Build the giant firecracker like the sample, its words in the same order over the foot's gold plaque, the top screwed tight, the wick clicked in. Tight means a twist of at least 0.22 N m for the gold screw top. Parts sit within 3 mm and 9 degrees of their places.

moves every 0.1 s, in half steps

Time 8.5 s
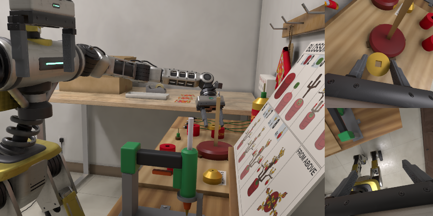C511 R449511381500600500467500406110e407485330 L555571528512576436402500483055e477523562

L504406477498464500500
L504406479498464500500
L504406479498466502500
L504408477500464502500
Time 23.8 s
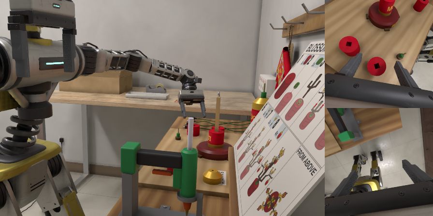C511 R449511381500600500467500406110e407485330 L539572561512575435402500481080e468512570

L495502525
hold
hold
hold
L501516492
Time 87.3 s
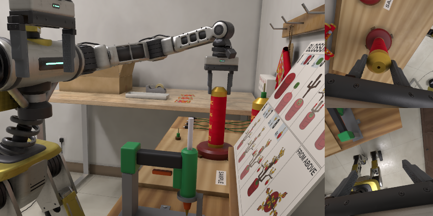C511 R449511381500600500467500406110e407485330 L553537503500600500401500516055e495499543

L500502500500608500505
L502502500500600500500e502498498
L502502500500580500500
L502500500500554498500
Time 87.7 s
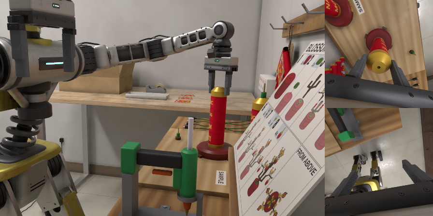C511 R448511381500600500467500406110e407485330 L552537503499600500436500577056e495499543

L502500500500544498500
L500500498500540500500
L500500498500524500500
L502500498500512500500
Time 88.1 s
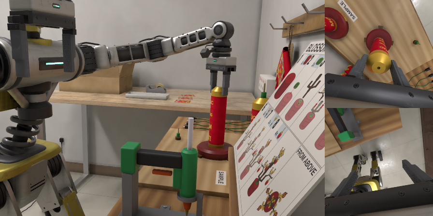C511 R449511381500600500467500406110e407485330 L552537503500600500456500590055e495500543

hold
hold
L502500498500502500517
hold
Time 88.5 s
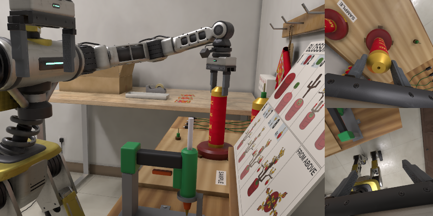C511 R449511381500600500467500406110e407485330 L553537503500600500458500591071e496500543

hold
hold
L500498502
L500480500
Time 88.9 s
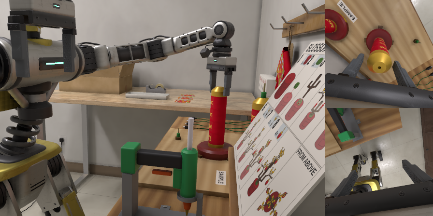C511 R449511381500600500467500406110e407485330 L553537503500600500458500591072e496500542

L496460504500500500484
L486440522500502500500
L472434541500504500484
L450462558500504500500e460492555
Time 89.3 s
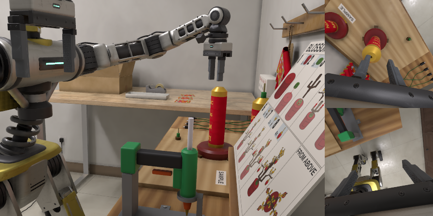C511 R449511381500600500467500406110e407485330 L550525507500600500460500591042e494496544

L433500565500504500500
L428534562500504500500
L429558552
L441572547500502502500
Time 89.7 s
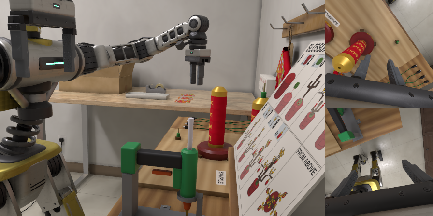C511 R449511381500600500467500406110e407485330 L533533522501600500462500593041e480501561

L452582545500504502500
L463588546
L471592545
L479592544500502500500
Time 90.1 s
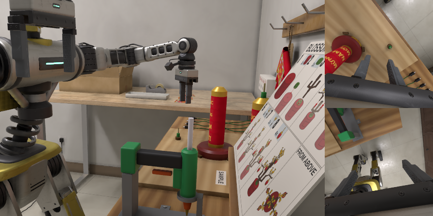C511 R449511381500600500467500406110e407485330 L525552532500600500464500593041e467508570

L483594546
L485594546
L486590542
L489570533
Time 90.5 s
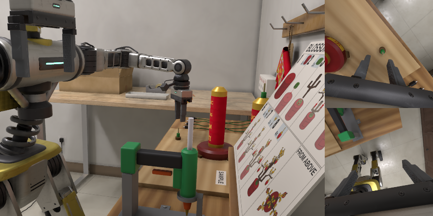C511 R449511381500600500467500406110e407485330 L522571540500600500465500593041e458510574

L492546523
L497522510
L500506504500502500500
L500500500
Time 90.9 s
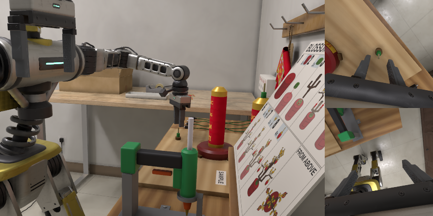C511 R449511381500600500467500406110e407485330 L521577544500600500465500594041e457510574

L500500500500500500500
L500504500500500500491
L500522500
L500542498500500500496
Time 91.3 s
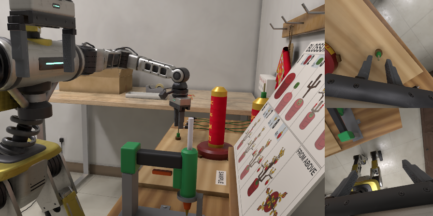C511 R449511381500600500467500406110e407485330 L521579544500600500465500594032e457510574

L500548498
L500542500
L500526500
L500512500
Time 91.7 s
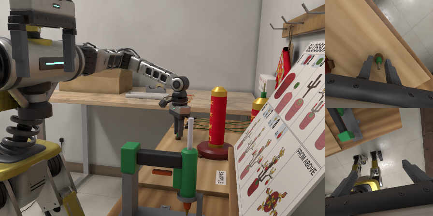C511 R449511381500600500467500406110e407485330 L521588543500600500465500594030e459510573

hold
hold
L500500500500500500470
hold
hold
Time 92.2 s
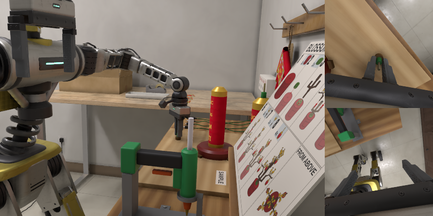C511 R449511381500600500467500406110e407485330 L521588543500600500465500594013e459510573

hold
L500496500
L500478498
L504456496
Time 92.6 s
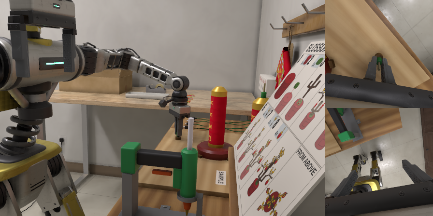C511 R449511381500600500467500406110e407485330 L521586543500600500465500594012e459510574

L513430487
L524410477
L533402470
L537402466
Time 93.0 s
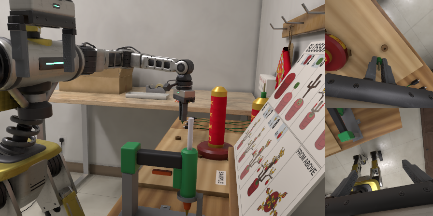C511 R449511381500600500467500406110e407485330 L524571540500600500465500594012e462509572

L536404464
Re500500500 L537406466e549480473
L537406466
L538402464
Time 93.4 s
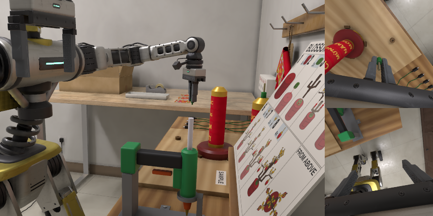C511 R449511381500600500467500406110e407485330 L534546531500600500465500594012e473506567

L538408460
L540410456
L542418445
L545430435e553452432
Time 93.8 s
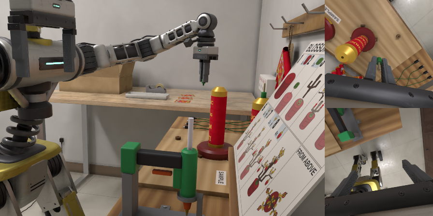C511 R449511381500600500467500406110e407485330 L543526521500600500465500594012e486499555

L546454421e549450426
L543478415e543464427
L531508436
L519526466
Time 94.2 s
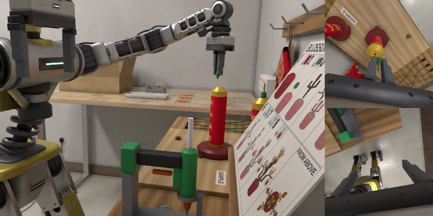C511 R449511381500600500467500406110e407485330 L552521504500600501465499594012e495491540

L507520489
L502506498
hold
hold
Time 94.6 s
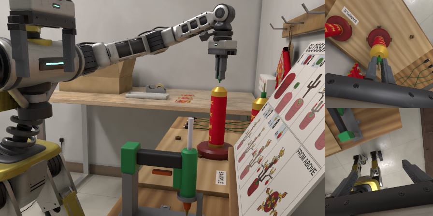C511 R449511381500600500467500406110e407485330 L553523503500600500465500594012e496492540

L502510502
L502520504
L502522504
L500518502
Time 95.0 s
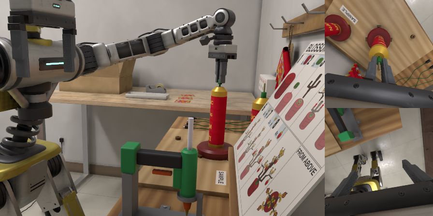C511 R449511381500600500467500406110e407485330 L553527503500600500465500594012e496494540

L500512500
L500510500
hold
L500502500
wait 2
L500508500
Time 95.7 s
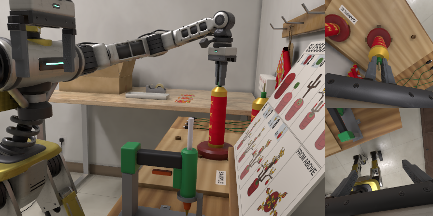C511 R449511381500600500467500406110e407485330 L553529503500600500465500594012e495494541

L500516500
L500524500
L500530500
L500532500
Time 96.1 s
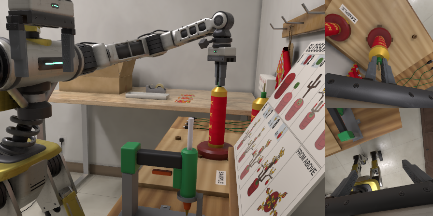C511 R448511381500600500467500406110e407485330 L553529503501600500465501594012e495495542

hold
hold
L500520500
L500512500
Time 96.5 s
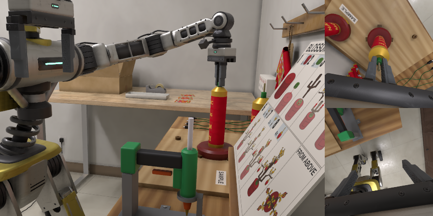C511 R448511381500600500467500406110e407485330 L553529503501600500465500594013e495495542

L500504500
L500498500
L500496500
hold
hold
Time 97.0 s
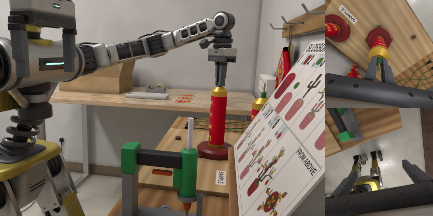C511 R449511381500600500467500406110e407485330 L553529503500600500465500594013e495495541

L500496500500500500532
hold
hold
hold
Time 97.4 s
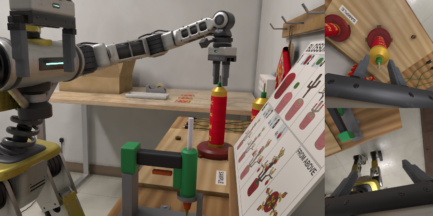C511 R449511381500600500467500406110e407485330 L553529503500600500465500594045e495495541

L500492500
L500476500
L499458508
L496440523e494468497
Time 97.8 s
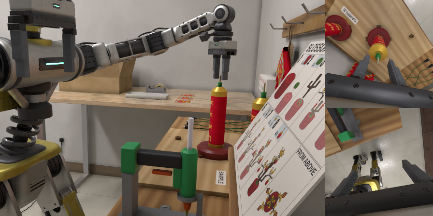C511 R449511381500600500467500406110e407485330 L553522504500600500465500594045e496493540

L491442547e481464514
L485464572e472484535
L485486590e472500543
L486492592e470506543
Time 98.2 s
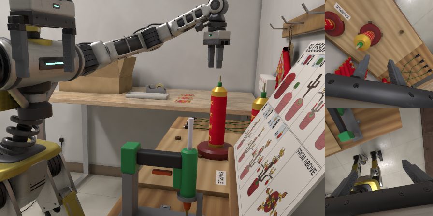C511 R449511381500600500467500406110e407485330 L550515521500600500465500594045e490489546

L486490578e474506535
L490492553e482500522
L493496531
L497498512
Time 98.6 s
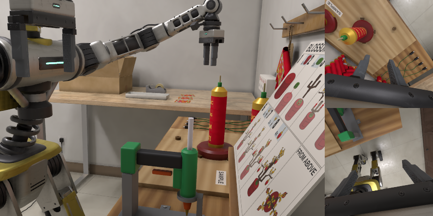C511 R449511381500600500467500406110e407485330 L548513531500600500465500594045e486489552

L500500502
hold
hold
hold
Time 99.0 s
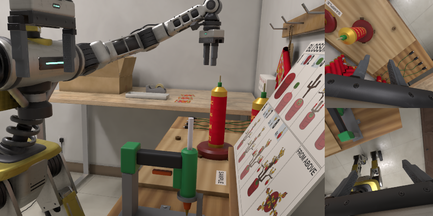C511 R449511381500600500467500406110e407485330 L548513531500600500465500594045e486489552

hold
hold
hold
hold
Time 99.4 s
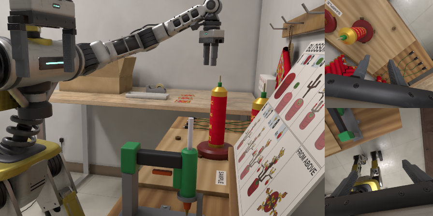C511 R449511381500600500467500406110e407485330 L548513531500600500465500594045e486489552

done
